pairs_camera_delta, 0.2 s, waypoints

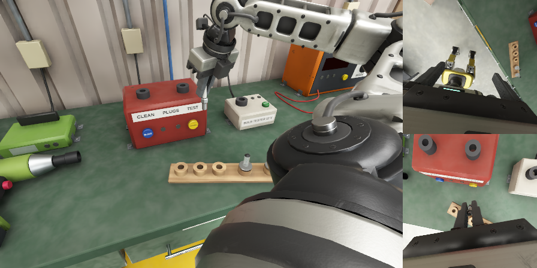R 4 -115 536, -24 57 79, 76 -39 51, 10. L -176 -25 78, 0 79 61, 53 -52 67, 110. Camera 460, 0 -79 -61

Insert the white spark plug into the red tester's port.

R: position x=-22 y=-46 z=+20 rotation rx=+0.6 ry=+2.8 rz=+2.2 grip=-10 | L: position x=+0 y=+0 z=+0
